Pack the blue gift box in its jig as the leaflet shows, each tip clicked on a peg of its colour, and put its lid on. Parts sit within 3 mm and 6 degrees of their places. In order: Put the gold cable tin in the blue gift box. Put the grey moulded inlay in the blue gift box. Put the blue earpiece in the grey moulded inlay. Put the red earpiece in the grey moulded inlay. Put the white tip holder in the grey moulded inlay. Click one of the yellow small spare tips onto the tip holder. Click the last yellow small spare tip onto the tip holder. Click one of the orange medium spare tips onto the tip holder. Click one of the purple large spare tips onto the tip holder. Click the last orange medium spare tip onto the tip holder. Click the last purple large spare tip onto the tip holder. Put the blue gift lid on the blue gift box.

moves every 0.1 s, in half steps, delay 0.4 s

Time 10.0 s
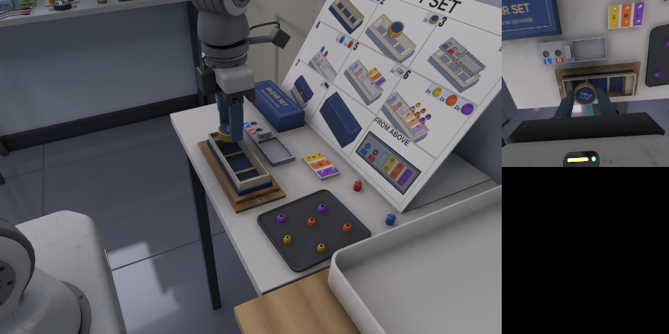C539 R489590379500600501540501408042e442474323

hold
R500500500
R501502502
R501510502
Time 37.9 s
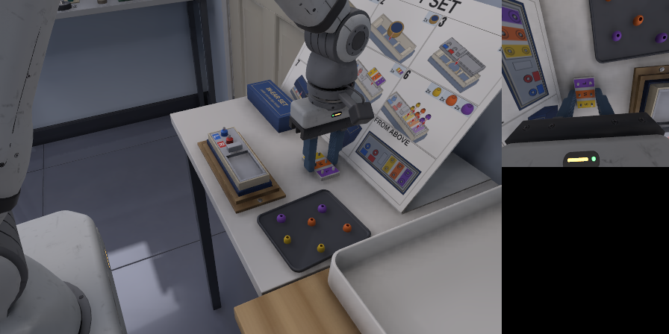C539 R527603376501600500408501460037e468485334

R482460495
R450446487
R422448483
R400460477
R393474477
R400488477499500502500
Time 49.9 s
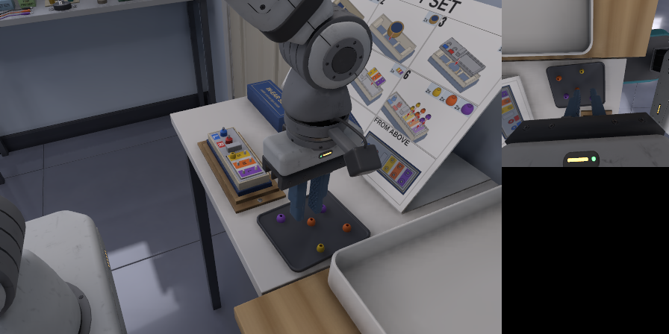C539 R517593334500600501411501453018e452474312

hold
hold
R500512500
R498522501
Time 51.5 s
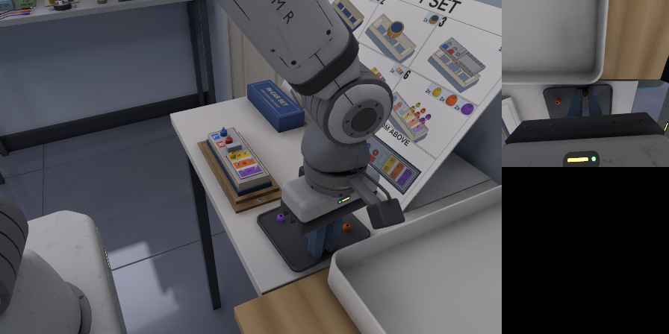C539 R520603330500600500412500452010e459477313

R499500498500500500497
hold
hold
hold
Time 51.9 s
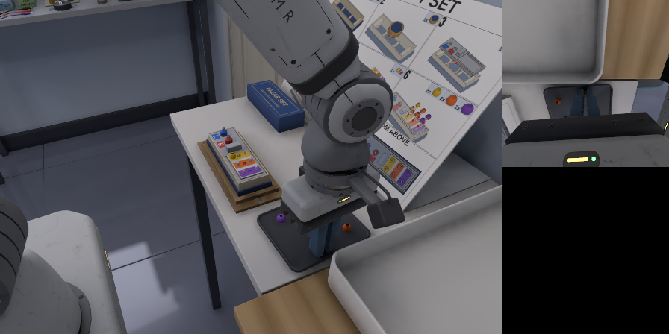C539 R520603330500600500412500452006e459477313

R497482505
R493464512500502500500
R481448535
R465446560500504500500
R455454580500504500500
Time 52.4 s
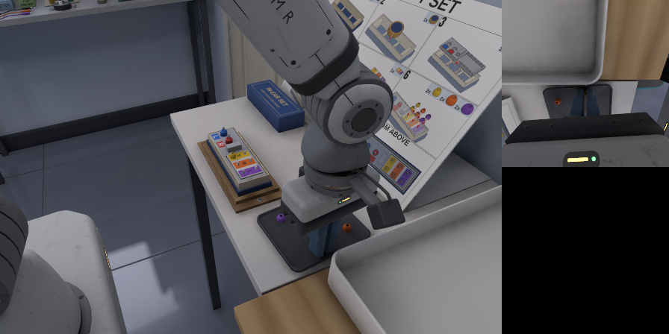C539 R520603330500600500412500452005e458476312

R448464586500504500500
R445476591501504502500
R444484593501504502500
R446492595502504501500
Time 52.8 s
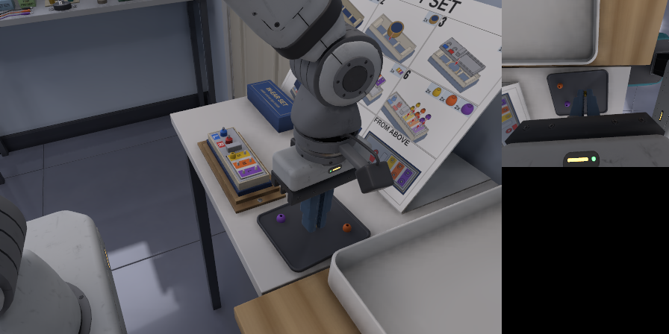C539 R514591340501600500411501454005e448474313

R446496593502504501500
R451506583502504499500
R459514568500504500500
R474518545
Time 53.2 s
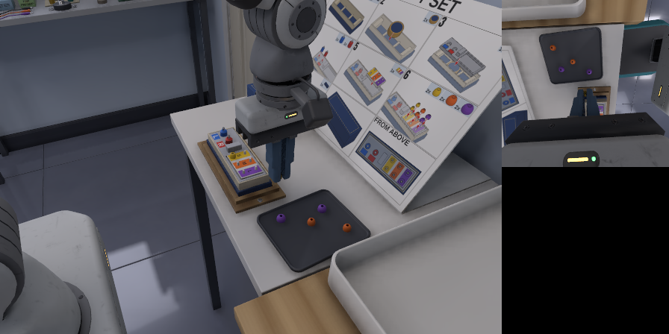C539 R504588357501600499410500456005e442473316

R486518525
R495512510
R499506502
hold
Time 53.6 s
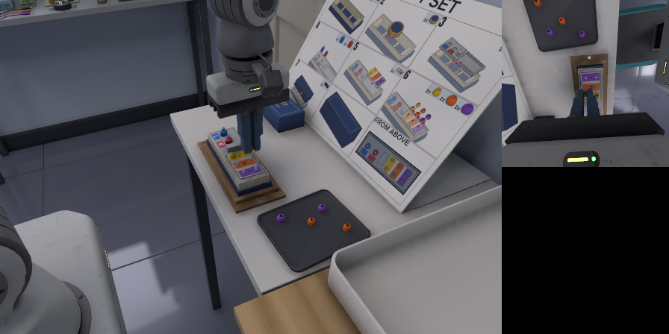C539 R494589372501600499409501459005e442474321

hold
R499506498
R499512498
R502514499
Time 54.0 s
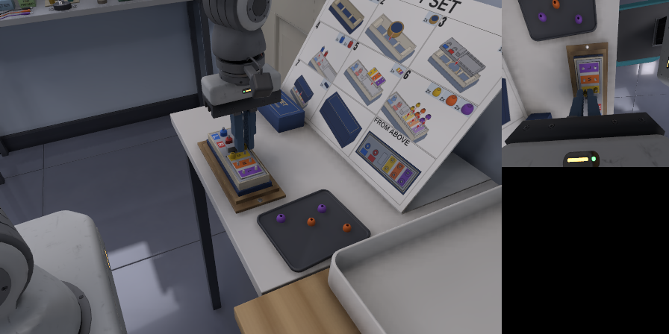C539 R493591374501600500409501459007e443474323

R502514501
R500514500
R500514500
hold
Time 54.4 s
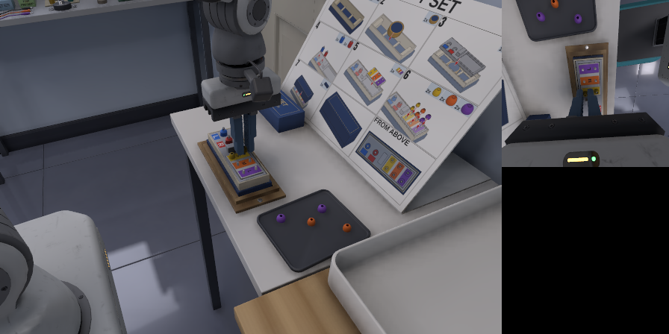C539 R493593374501600500409500459008e444474323

hold
R500500500
R500494500
R500494500
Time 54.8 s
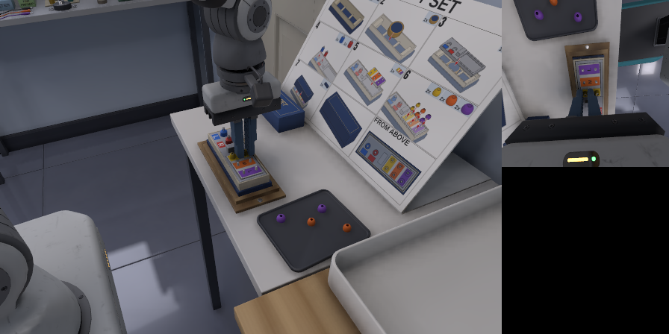C539 R493594374501600500409501459008e445475324

hold
hold
hold
R500502500
R502504499502502499510
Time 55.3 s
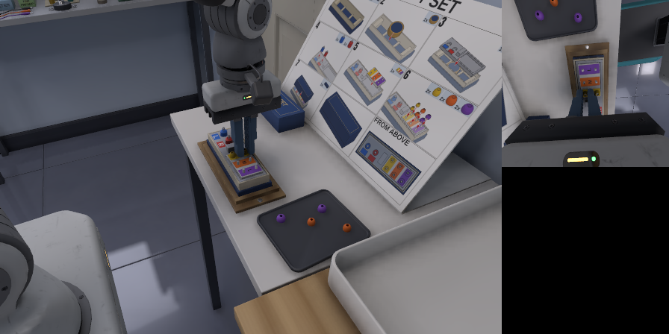C539 R493593374501600500409501459008e444474324

R500504500502502499504
R500502500500500500500
hold
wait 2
R501482498
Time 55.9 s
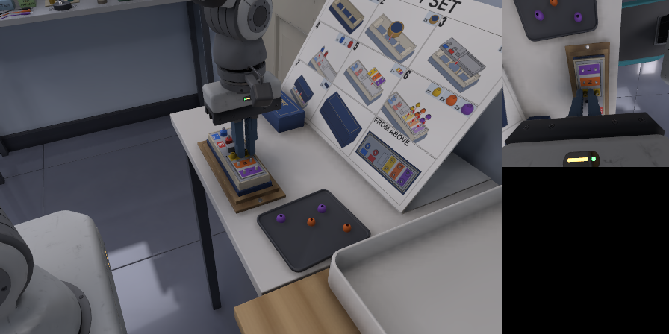C539 R493594374501600501408501460012e444474324

R507466490500500500508
R527466463
R546478437
R562494419
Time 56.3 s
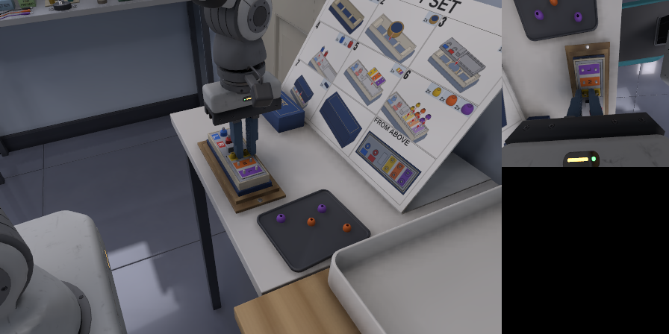C539 R494593374501600500409501459012e444474323

R565504415
R565518415
R563524417500502500500
R554532428
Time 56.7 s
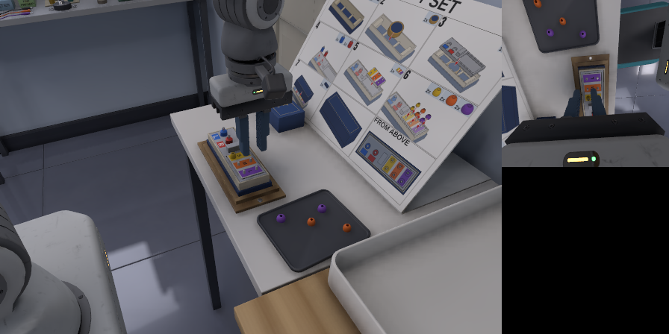C539 R500588365501600501409501459020e443473318

R543536442
R527534463498500499500
R513526482
R505514494
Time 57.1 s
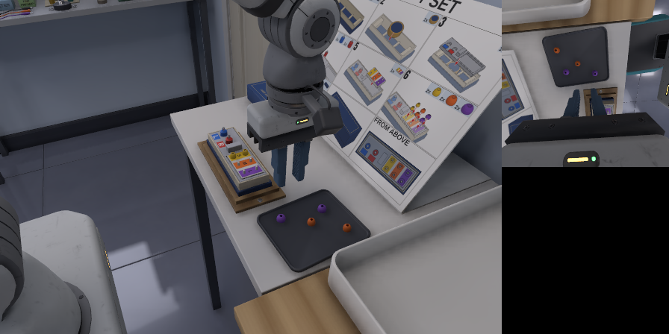C539 R515593347500600501408501460020e450474316

hold
hold
hold
R500512500
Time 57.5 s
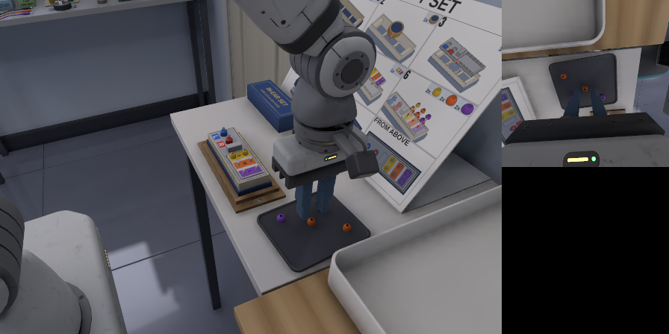C539 R518598342500600501408501460020e455476316

R500524500
R500524500
R500516500
hold
hold
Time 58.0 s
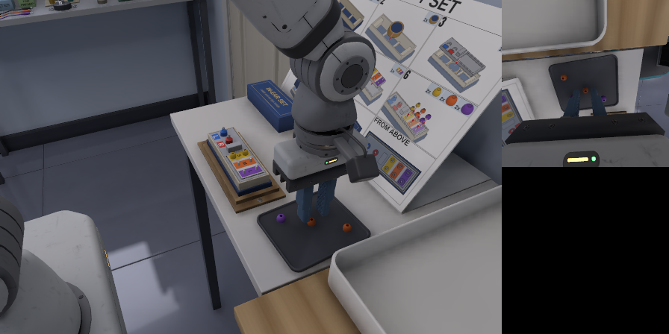C539 R518600342501600500408501460020e457477317

R500500500
R500500500500500500492
hold
R500500500500500500493
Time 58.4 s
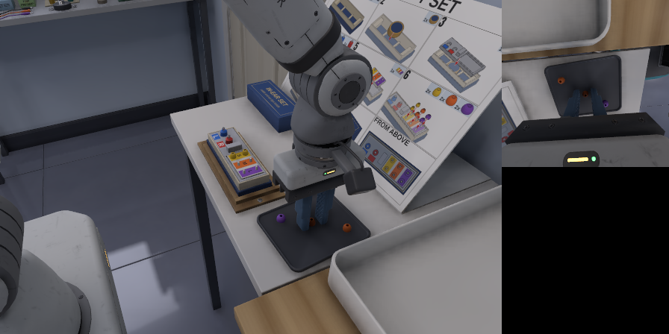C539 R518603342501600500408501460020e459477317

R500500500500500500495
hold
R500500500500500500496
hold
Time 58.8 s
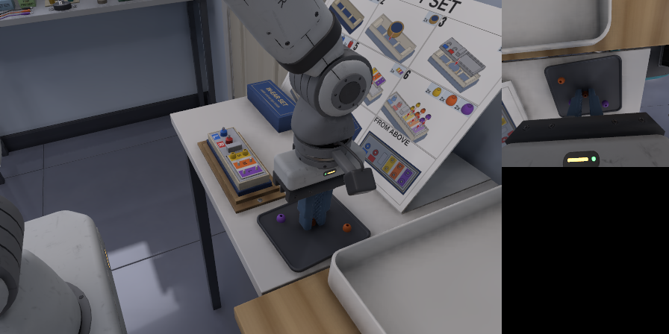C539 R518603342501600500408501460011e459477317

hold
R497486503500500500497
R490468509
R472452525
R453448541
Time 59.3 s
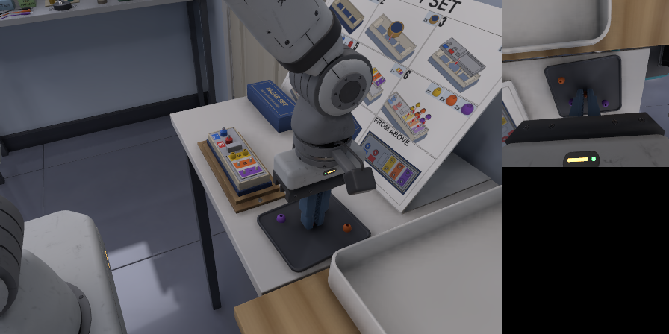C539 R518602342501600500408501460007e459477317

R439454555500498500500
R432464561
R429478564
R429486564
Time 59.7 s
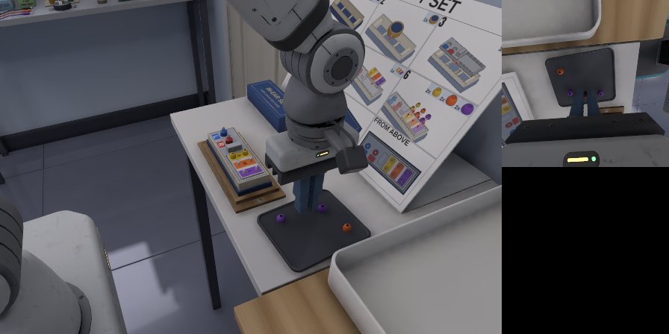C539 R512593348501600500408501460006e450474316

R438496558
R449504546
R467512530
R482514518
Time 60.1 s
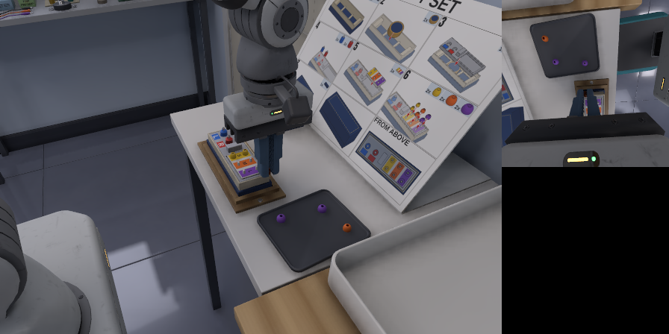C539 R499589359501600500409501459006e441472315

R492510507
hold
hold
hold
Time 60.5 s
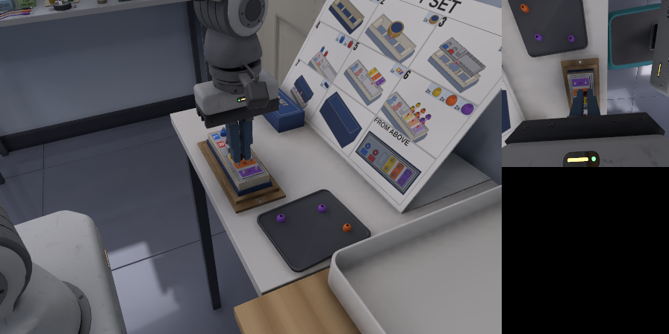C539 R491590366501600500409501459007e439472317

R502504499
R502506499
R500512500
R500514500
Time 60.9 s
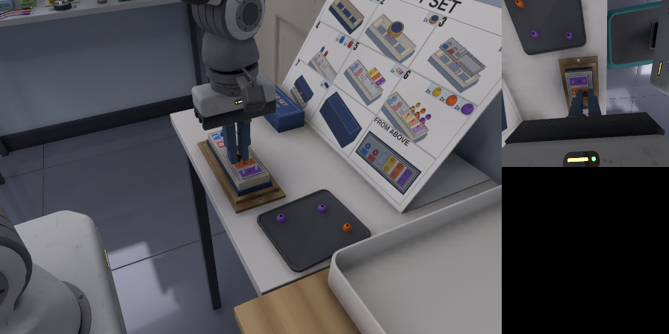C539 R491591366501600500409501459009e439472317

R500516500500498500500
R500516500
hold
hold
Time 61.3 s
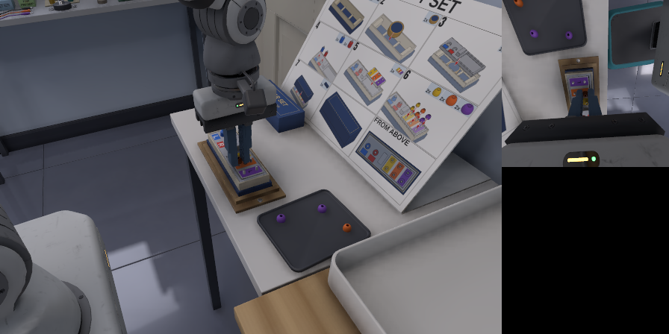C539 R491593366501600500409501459009e440473318

R500500500
R500494500
R500494500
hold
hold
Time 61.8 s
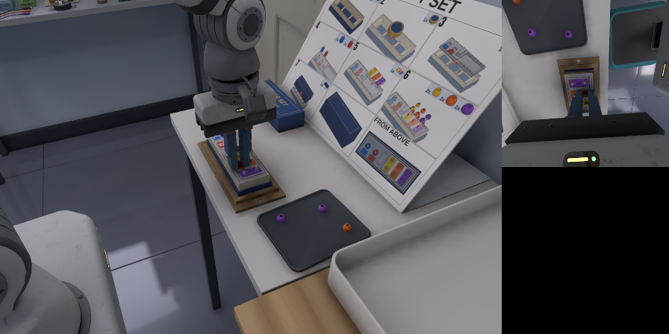C539 R491594366501600501409501459010e441473319

hold
R500500500
R500504500500500500510
R500504500500500500505
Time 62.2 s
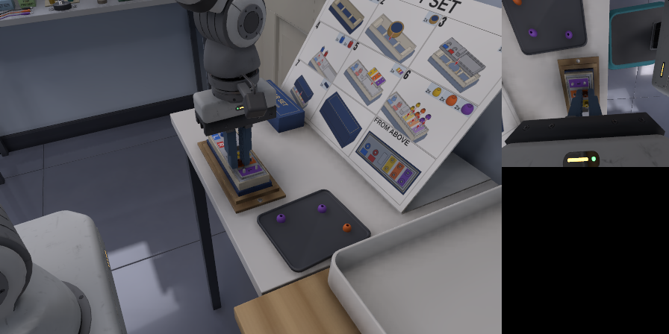C539 R491593366501600500409501459010e441473319

hold
hold
hold
hold
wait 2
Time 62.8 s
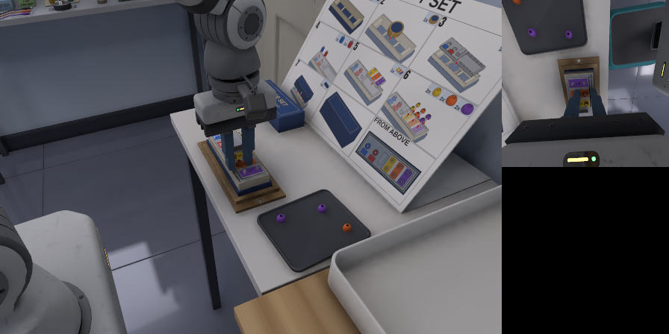C539 R491594366501600500409501459015e441473319

R501484498
R507472490500500500506
R525476464500502500500
R542492438
R555508424
R554520422
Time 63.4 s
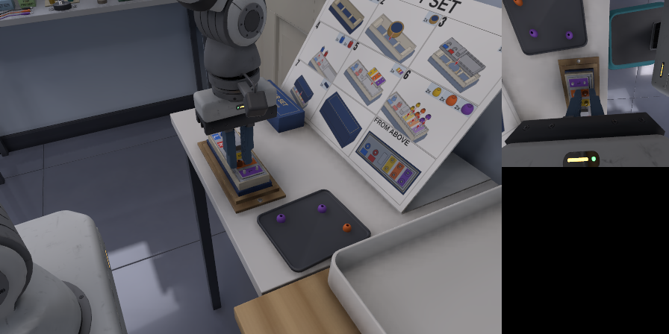C539 R492591366501600501409501459015e439472317

R547530432
R538532445
R523528466
R511524482
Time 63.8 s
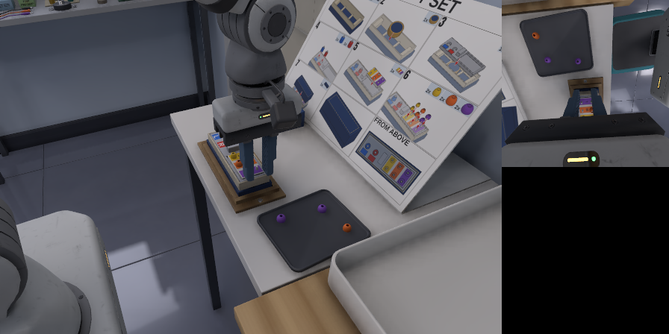C539 R503592350500600501409501460021e442472314

R505514494
hold
R500500500500502500500
hold
